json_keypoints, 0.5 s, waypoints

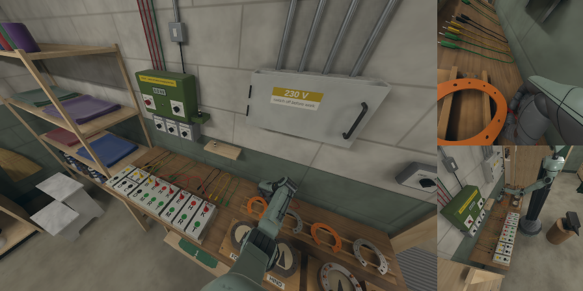R 64 -674 2, -9 5 -99, 77 -63 -11, 0, tips 22 41 127, 25 68 129, 8 52 86, -14 49 77. Base. Head -62 38. Camera 70 -77 839, 37 -70 -62, -88 -47 0
{"arm": {"points": [74.9, -680.6, 120.9, 55.8, -667.8, 2.7, 71.3, -680.6, 0.6], "thumb": [22.5, 40.8, 126.9], "index": [24.9, 68.0, 128.6], "middle": [7.9, 52.2, 86.0], "ring": [-13.7, 48.6, 76.7]}, "base": [0.0, 0.0, 0.000], "head": [-1.083, 0.664]}

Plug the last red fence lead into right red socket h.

{"arm": {"points": [80.5, -675.5, 155.7, 61.5, -662.8, 37.4, 76.9, -675.5, 35.3], "thumb": [24.3, 55.4, 121.5], "index": [26.9, 54.7, 123.2], "middle": [7.9, 52.3, 78.4], "ring": [-13.7, 49.6, 71.0]}, "base": [0.1, 0.0, 0.000]}
